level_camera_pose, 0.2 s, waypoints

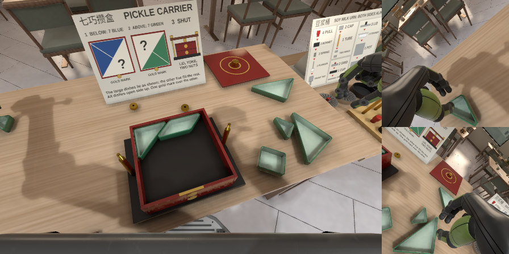R 368 278 277, 1 100 -1, -38 1 93, 18, tips 15 30 125, 24 63 126, 7 63 125, -10 40 66, -21 39 60. L -679 435 374, 1 100 -3, 28 -3 -96, 18, tips 15 -30 124, 24 -63 125, 7 -64 125, -10 -40 66, -22 -40 59. Base. Head 0 55. Camera 498, 0 82 57, 100 0 0
R592570319501600499462501593018t500500500i500500500m500500500r500500500l500500500 L330609344501600497528497404018t500500500i500500500m500500500r500500500l500500500 B500500500 E500500

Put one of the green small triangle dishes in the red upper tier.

Ri500501500 L330614344501600496526496404019t500501500r500500499l500500499 E500498
